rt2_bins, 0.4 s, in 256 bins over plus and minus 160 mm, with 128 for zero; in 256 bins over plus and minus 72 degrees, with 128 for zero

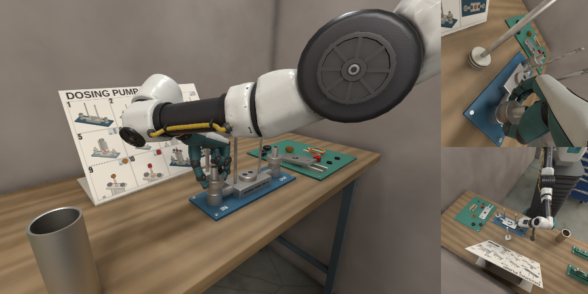R 516 -307 890, -24 6 -97, -26 -97 1, 38, tips 14 20 124, 24 72 125, 6 73 125, -10 43 56, -22 42 50. Base. Camera 282 106 1133, 43 -84 -33, -89 -46 -1

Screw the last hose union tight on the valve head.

0 128 129 128 129 128 189 129 128 121 129 128 134 129 128 133 129 128 128 128 128 128 128 128 128 128
